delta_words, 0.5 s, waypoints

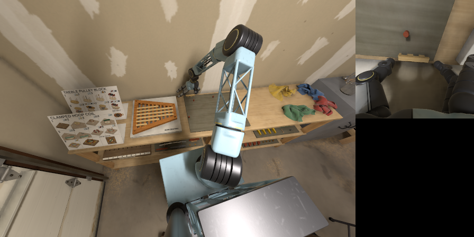R 127 867 857, -4 99 15, -98 -1 -17, 101, tips 0 -64 176, 30 124 157, 0 61 178, -30 124 157. Base. Head -16 57. Camera 930, 0 84 54, 100 0 0

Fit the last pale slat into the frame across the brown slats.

R down 27 away 1 tipaway 0 open 1t500500500i500500500m500500500r500500500 B500500500
